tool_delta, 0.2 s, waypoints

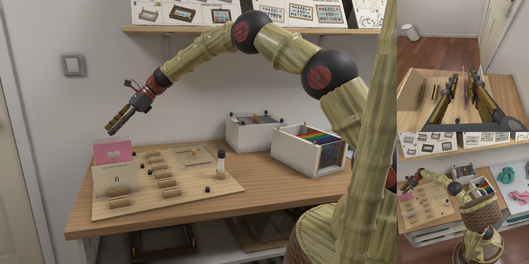R -323 313 942, -70 67 -25, -34 0 94, 26. Base. Camera 487, 0 32 95, 100 0 0

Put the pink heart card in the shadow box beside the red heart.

R503503507499502500500 B500500500
